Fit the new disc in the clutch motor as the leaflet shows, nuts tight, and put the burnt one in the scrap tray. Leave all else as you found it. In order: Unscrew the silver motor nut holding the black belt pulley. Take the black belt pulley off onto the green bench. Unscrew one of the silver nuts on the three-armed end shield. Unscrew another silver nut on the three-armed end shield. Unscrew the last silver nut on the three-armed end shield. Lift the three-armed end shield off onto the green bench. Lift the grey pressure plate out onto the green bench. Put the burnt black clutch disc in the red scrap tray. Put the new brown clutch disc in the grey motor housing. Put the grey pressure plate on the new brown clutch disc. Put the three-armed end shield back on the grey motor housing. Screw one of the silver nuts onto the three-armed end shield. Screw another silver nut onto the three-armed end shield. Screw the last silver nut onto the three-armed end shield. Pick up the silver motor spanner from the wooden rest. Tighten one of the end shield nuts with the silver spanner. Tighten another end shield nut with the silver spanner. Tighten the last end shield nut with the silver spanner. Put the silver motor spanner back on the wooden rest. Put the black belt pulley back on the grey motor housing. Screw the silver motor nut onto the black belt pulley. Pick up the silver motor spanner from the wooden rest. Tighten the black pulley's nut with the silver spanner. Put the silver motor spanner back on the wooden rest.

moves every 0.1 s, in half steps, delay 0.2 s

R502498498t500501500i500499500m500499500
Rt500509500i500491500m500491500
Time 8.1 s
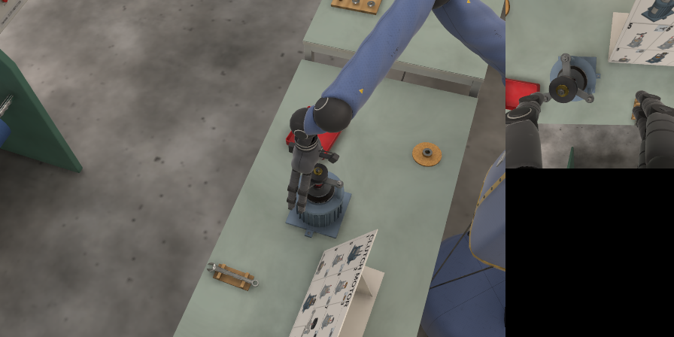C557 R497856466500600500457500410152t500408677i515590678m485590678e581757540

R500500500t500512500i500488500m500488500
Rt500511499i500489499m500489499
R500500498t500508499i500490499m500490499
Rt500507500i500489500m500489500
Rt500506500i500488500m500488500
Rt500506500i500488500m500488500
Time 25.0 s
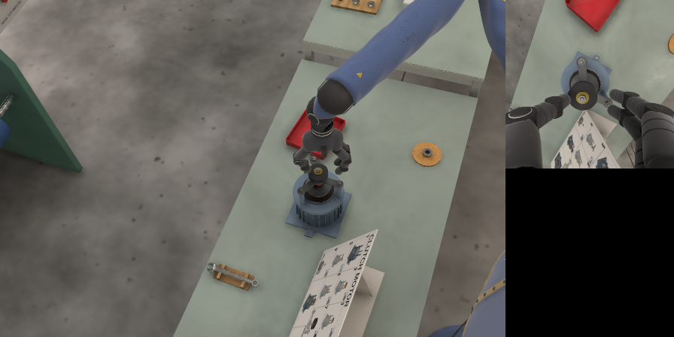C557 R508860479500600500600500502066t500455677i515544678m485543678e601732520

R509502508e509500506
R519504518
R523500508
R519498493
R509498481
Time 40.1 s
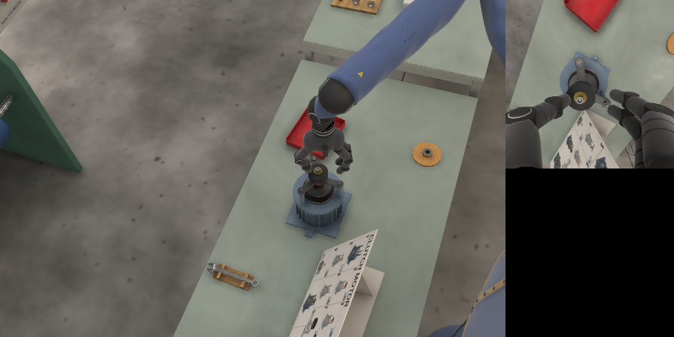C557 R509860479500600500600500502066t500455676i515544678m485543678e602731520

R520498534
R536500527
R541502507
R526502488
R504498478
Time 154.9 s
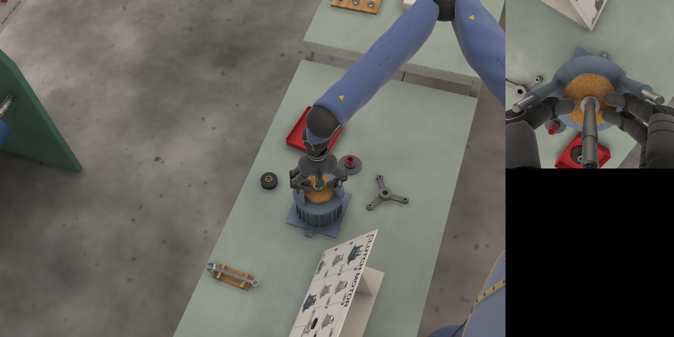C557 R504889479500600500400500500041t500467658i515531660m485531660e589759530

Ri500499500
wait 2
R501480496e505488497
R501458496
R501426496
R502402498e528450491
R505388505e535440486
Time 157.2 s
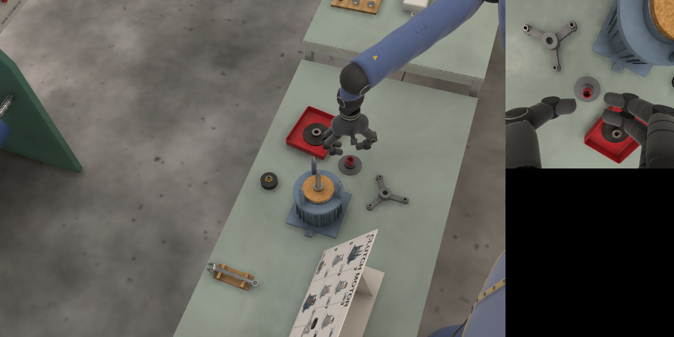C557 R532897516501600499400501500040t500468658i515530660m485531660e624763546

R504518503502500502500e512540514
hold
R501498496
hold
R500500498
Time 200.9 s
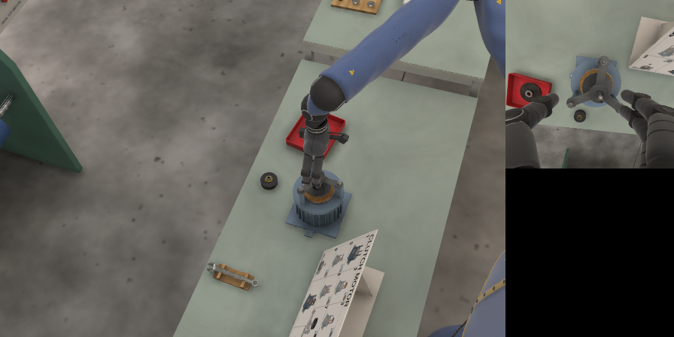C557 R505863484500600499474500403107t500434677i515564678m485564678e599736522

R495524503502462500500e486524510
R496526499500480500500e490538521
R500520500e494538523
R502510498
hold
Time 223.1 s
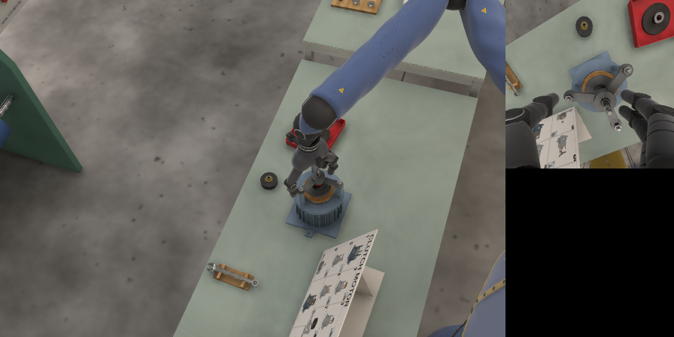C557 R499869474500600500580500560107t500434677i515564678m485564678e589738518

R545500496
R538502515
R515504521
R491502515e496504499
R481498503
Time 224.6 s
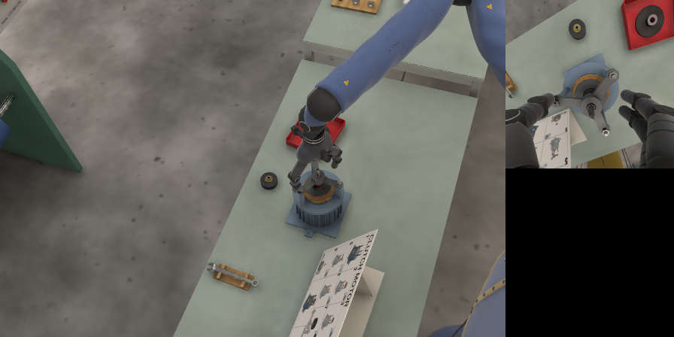C557 R502870481499600499580501560114t500428675i515564678m485564678e594739521

R472492473
R502494445t500498501e481492482
R538496436t500496500
R551498466
R541504507t500498500
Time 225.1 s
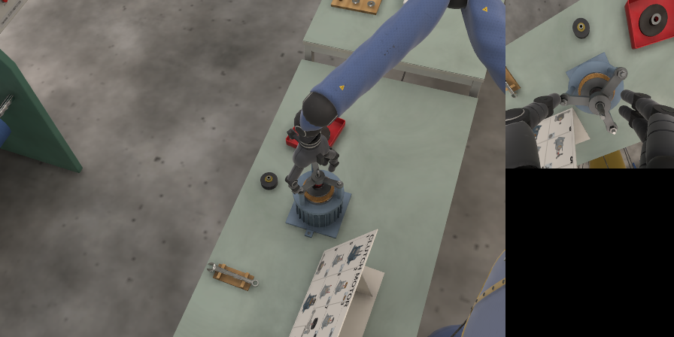C557 R501870475500600500580500560105t500436677i515564678m485564678e591739519

R516504523t500499500
R491502517
R479498502
R476498500
R477498504
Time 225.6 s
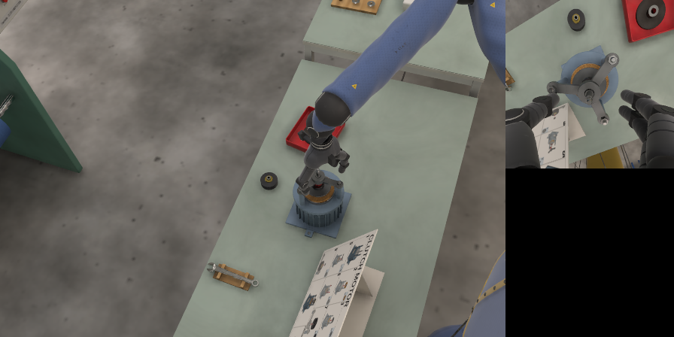C557 R506870476500600499579500562106t500436677i515564678m485564678e595739522

R482500511t500499500
R489502514
R497500518
R505498517t500505501
R510498514t500508501
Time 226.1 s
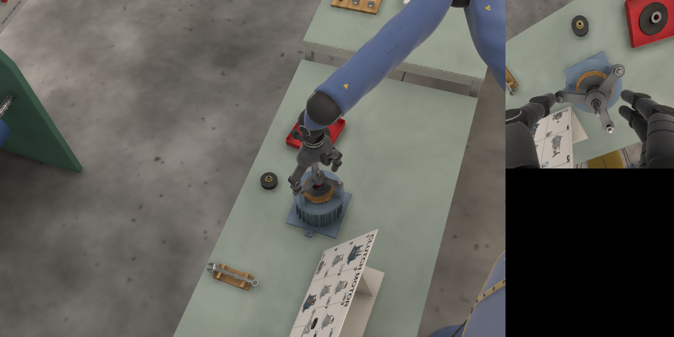C557 R502870478500600499579501561112t500429676i515564678m485564678e593739521

R505498517t500510501
R497498518t500512501e496500497
R482496499t500511501e478498486
R472492475t500505501e467498478
R499494447t500498500
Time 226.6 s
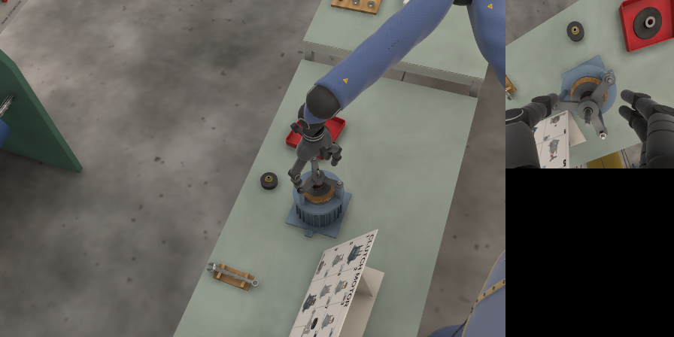C557 R501870483500600499580501560105t500436677i515564678m485564678e595739522

R536496435t500496500
R553498467t500496500
R543504508t500498500
R515504521
R489502516
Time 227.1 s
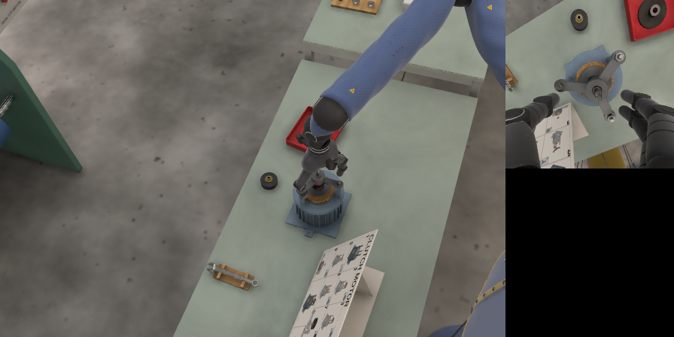C557 R506870473500600501580500560106t500435677i515564678m485564678e593738520

R479498502
R478498500
R479500504t500497500
R482502511t500498500
R489500516t500501500e492500497
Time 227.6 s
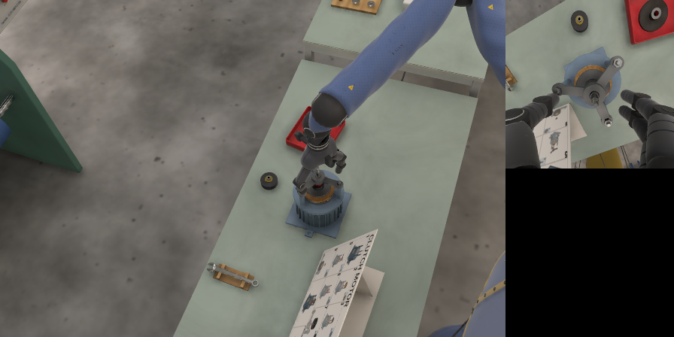C557 R504870475500600499579501562108t500434677i515564678m485564678e594739521

R495498517t500504500
R503496515t500506500
R510498514t500507501
R505498519t500509501
R497500518t500511501
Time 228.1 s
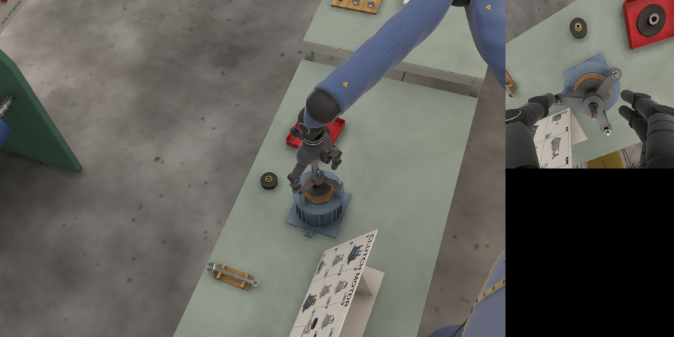C557 R502870479500600499580501560114t500428676i515564678m485564678e593739521

R482496499t500510501
R470492476t500504500
R481492458t500498500
R501496451t500496500
R508496469t500496500
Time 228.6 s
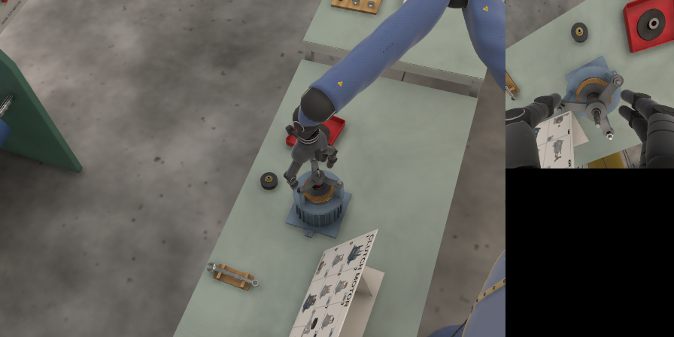C557 R498870479500600500580500560103t500439677i515564678m485564678e591739520

hold
hold
hold
hold
hold
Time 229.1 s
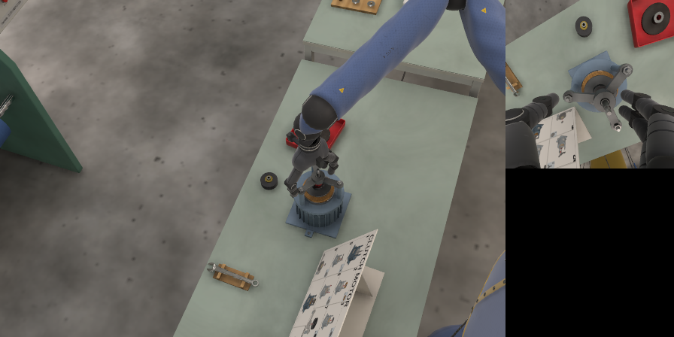C557 R499870475500600500580500560107t500434677i515564678m485564678e589739518

R501490496t500509500i500492500m500492500
R501480496t500513500i500489500m500489500
R501466496i500489500m500488500e508484491
R499456496i500489500m500488500e510476488
R494450491500498500500t500503500i500488500m500488500
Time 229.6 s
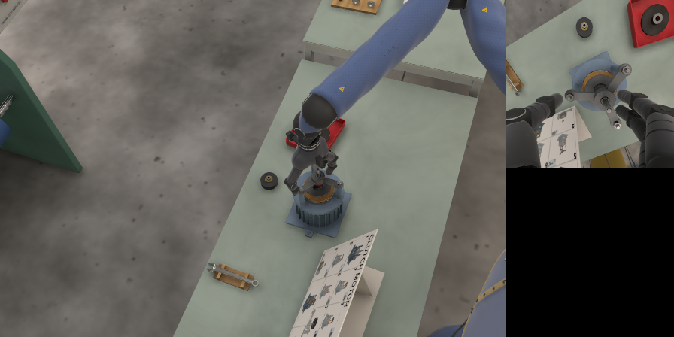C557 R499867474500600500580500560090t500444677i515556678m485557678e590738518

R485448483500496500500t500503500i500488500m500488500
R472456473500494500500t500508500i500488500m500488500
R464468465500492498500t500511500i500488500m500488500
R452482459500490498500t500512500i500487500m500488500
R446494452500488500500t500512500i500487500m500488500
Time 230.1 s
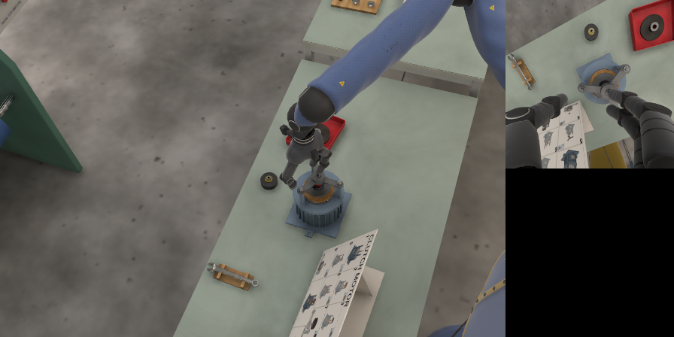C557 R494855470500600500578500563065t500452677i515539678m485539678e590731513

R444506447500486502500t500512500i500487500m500487500
R444514447500486502500t500512500i500494500m500494500e441510455
R446522452500488500500t500513500i500494500m500494500e439516455
R450530452502488500500t500503499i500496499m500496499
R453540455500488502500t500511496i500488497m500488497
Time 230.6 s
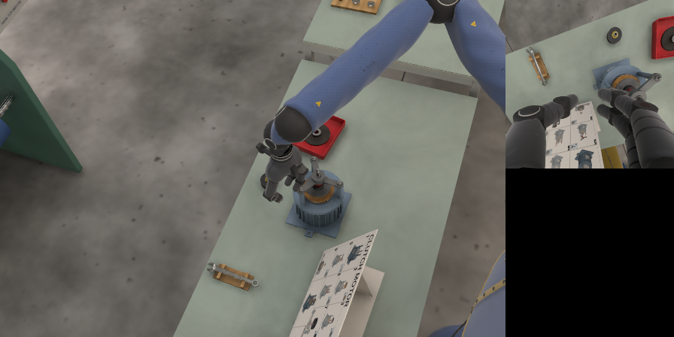C557 R479856458501600500570500572030t500471677i515523679m485524678e576732501

R455546457500490502500t500503499i500498499m500498499
R454548459500490502500t500512497i500493498m500493498
R456552460500490502500t500498502i500505501m500504501
R456552460502490502500t500501500i500499500m500499500
R456552460502490502500t500496503i500505502m500504502
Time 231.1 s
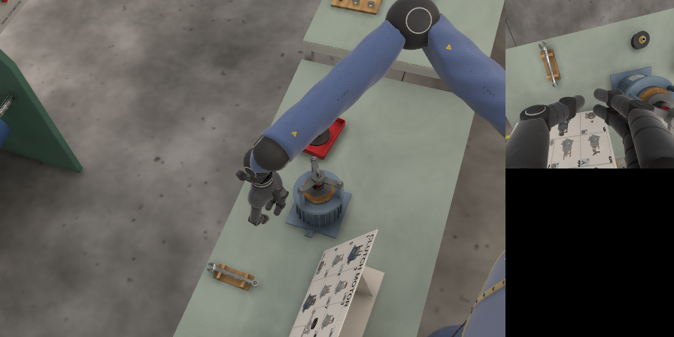C557 R466869447501600500562500579010t500482674i515515677m485516676e561739491

R457552458500490502500t500498501i500503501m500503501
R458552460500490502500
R458552462500490502500
R456552460500490502500e454542453
R457552458500490502500e454544451
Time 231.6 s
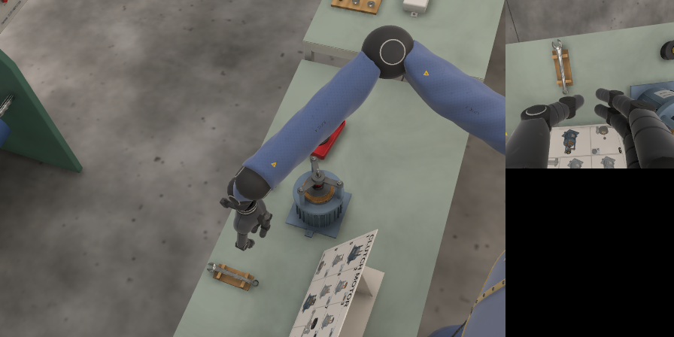C557 R454884436501600500554500584018t500479676i515519678m485520678e547750480

R458550460502490502500
R458550460502490502500
R460548462500492502500e460562462
R467540470500492502500e467568480
R474532477500494502500e475556483
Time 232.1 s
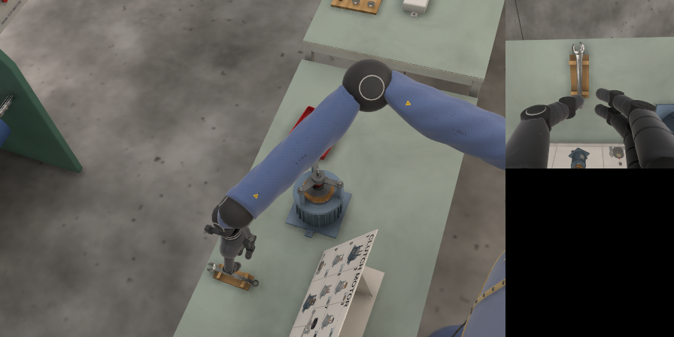C557 R442898426501600500546500589019t500479676i515520678m485520678e535762467

R483522483502496502500e482540485
R490512486e488530490
Re492520497
R500500498500500500500
hold
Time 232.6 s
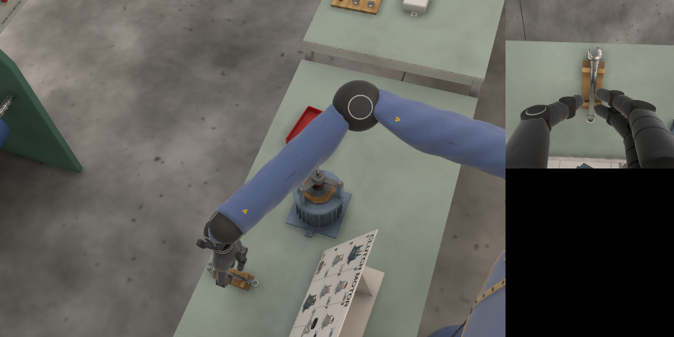C557 R436905421500600500542500591019t500479676i515520678m485520678e529773462

hold
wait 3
R502498500
hold
hold
R502496498
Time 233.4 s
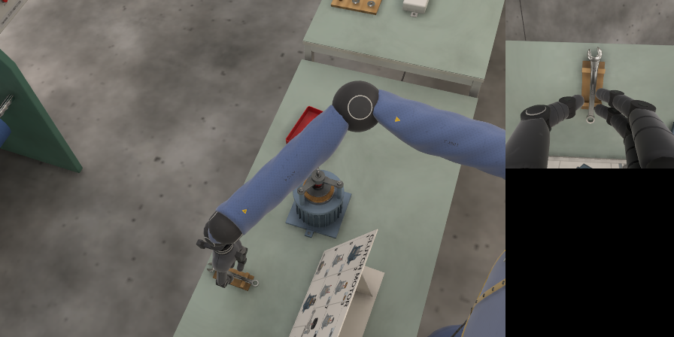C557 R436906421500600500542500591019t500479676i515520678m485520678e529774463

hold
R500502500
R499510504
R497520506500498500500
R494530509
R497536508e490550508
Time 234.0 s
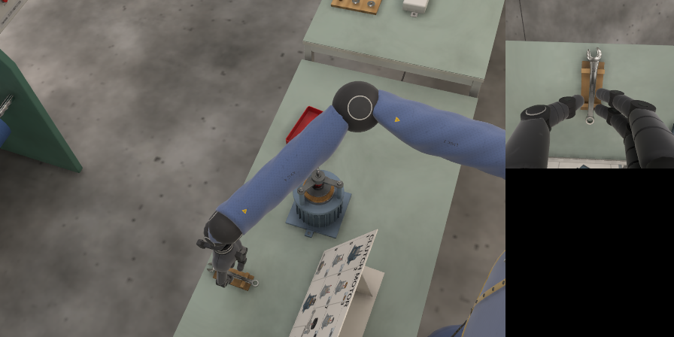C557 R436907422500600500542500591019t500479676i515520678m485520678e529775463

R499534504e493554515
R500526502
R500514498
R503504496
hold
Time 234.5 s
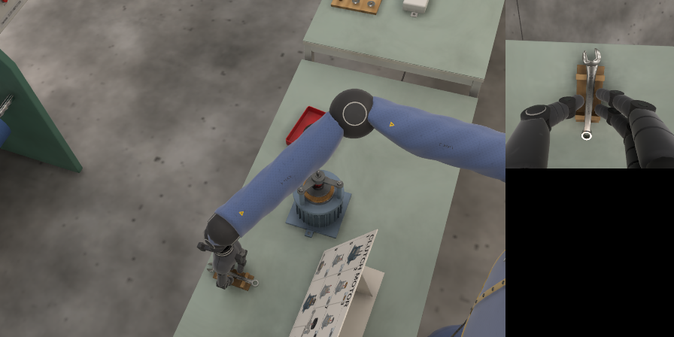C557 R435916424500600500541500591019t500479676i515520678m485520678e527784465

hold
hold
Rt500504500i500495500m500495500
hold
Rt500504500i500495500
Rt500504500i500495500m500495500
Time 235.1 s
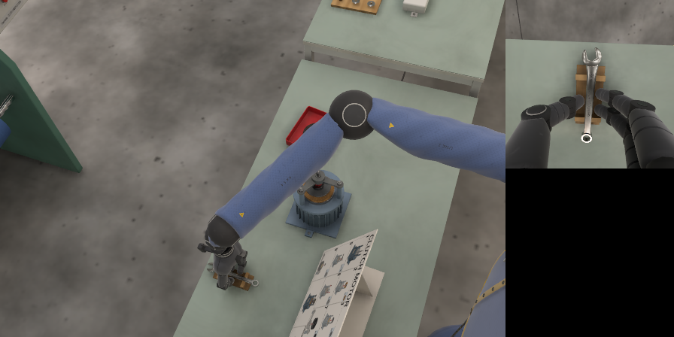C557 R435916424500600500541500591015t500480676i515518678m485518678e527785465

Rt500499500i500500499m500495500
Rt500502499i500497499m500498499
Rt500508497i500493498m500495498
Rt500514494i500490496m500493496
Rt500515494i500489496m500491496
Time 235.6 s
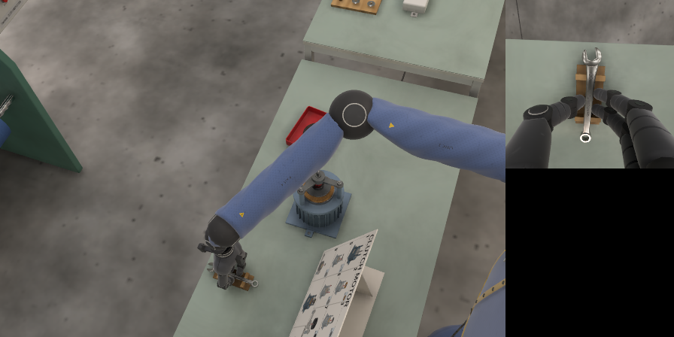C557 R435916424500600500541500591011t500481677i515515678m485514678e527785465

Ri500488495m500490495
Rm500489496
hold
hold
R500492498
R500484498
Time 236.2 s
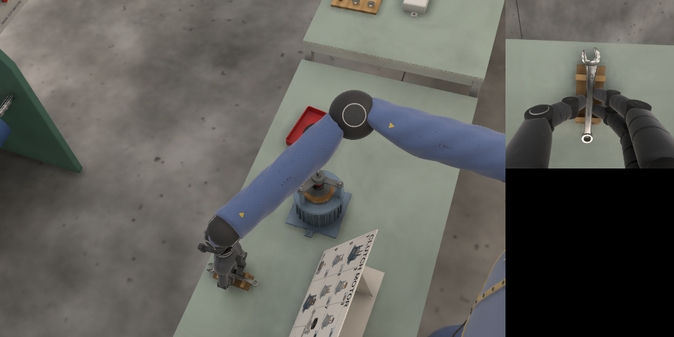C557 R435916424500600500541500591008t500484676i515514678m485514678e527785465

R502466498
R502454500
R500456500
R500468498
R500482498
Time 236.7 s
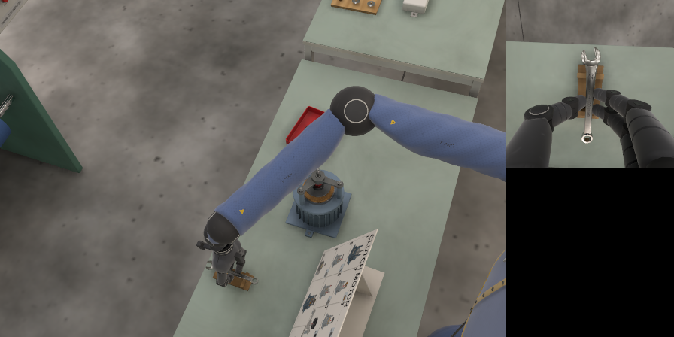C557 R435910424500600500541500591008t500483676i515514678m485514678e528781465

hold
R502498498
hold
R504494499
R512486502
R523474508500498500500
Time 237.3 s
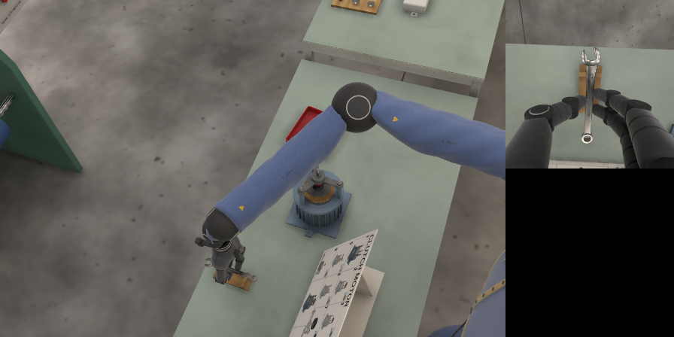C557 R435907424500600500541500591008t500483676i515514678m485514678e529778465

R544456518
R559438525500498500500
R570428529500496500500
R574424527
R574424527500496498500
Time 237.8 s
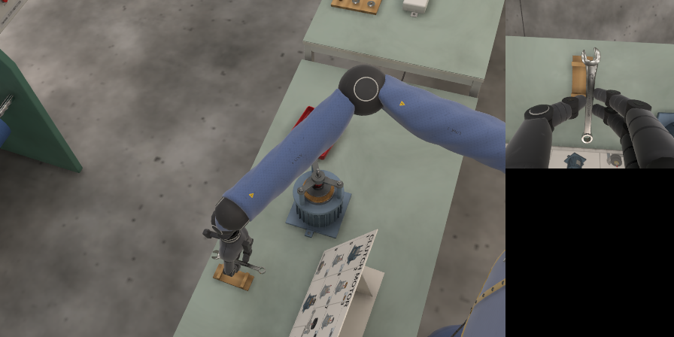C557 R443898427500600500540500592008t500483676i515514678m485514678e535770474

R572424527
R572424529498496498500
R572424529498496498500
R574424529
R576426528501496496500
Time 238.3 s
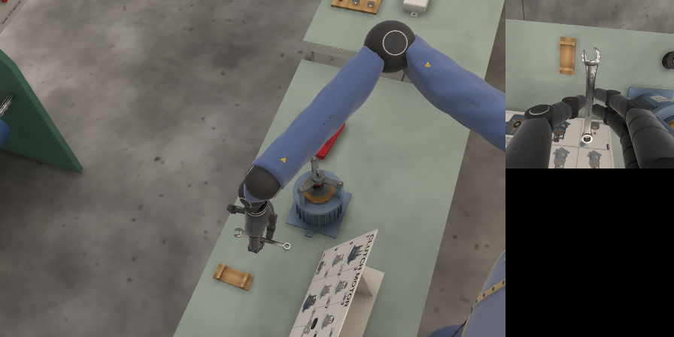C557 R463878435499600500537500593008t500483676i515514678m485514678e551753490

R580430530
R585436534500496498500e577454544
R597452538500494498500e584462552
R608466542500494498500e587474558
R616482545499494496500e592486565
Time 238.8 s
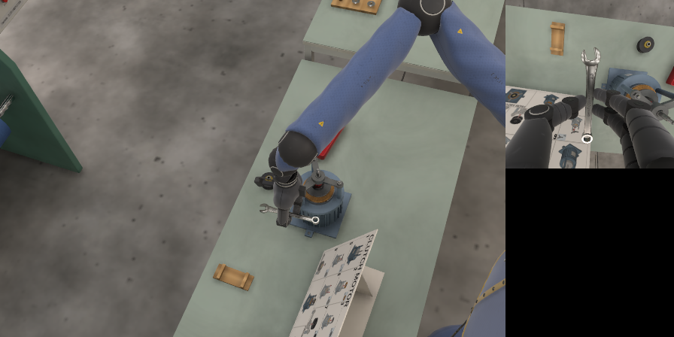C557 R484860444499600500534500594008t500483676i515514678m485514678e572739503

R620492546499494496500
R621496548500494498500
R621498548500494498500
R618506545e602508555
R609516540501496496500e591514549
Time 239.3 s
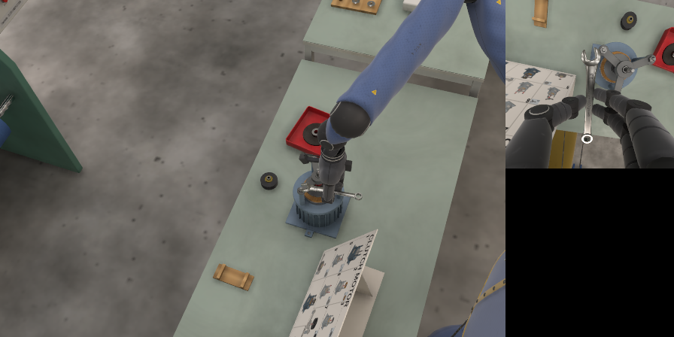C557 R515855457499600500528500596008t500483676i515514678m485514678e598735521

R584534531501496496500e564526542
R559552521500496498500e536536537
R535556510e512536526
R517546505
R506530499500500498500
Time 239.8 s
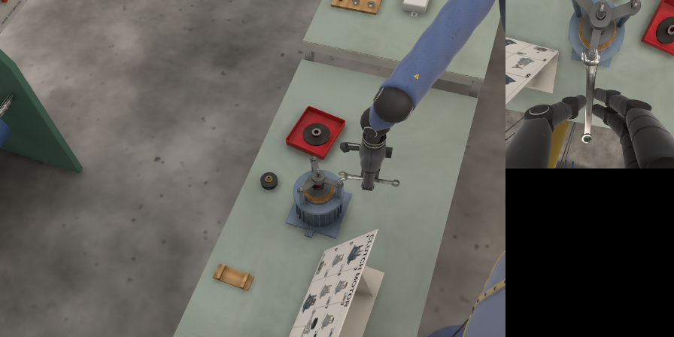C557 R541863467499600500524500597008t500483676i515514678m485514678e619740533

R503514496
R501504496
hold
hold
hold
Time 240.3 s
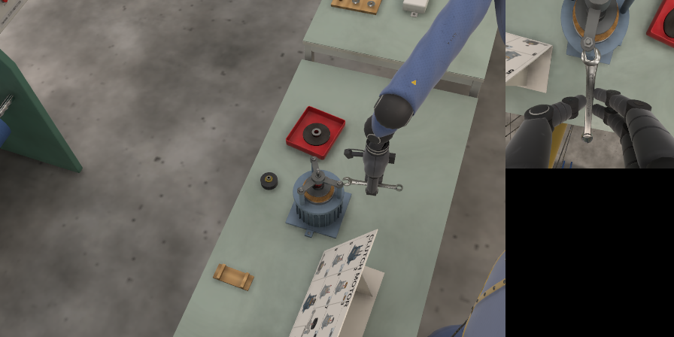C557 R543871468500600500524500597008t500483676i515514678m485514678e618744536

hold
hold
R499496496
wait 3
R498498498
R496500497
R496500497
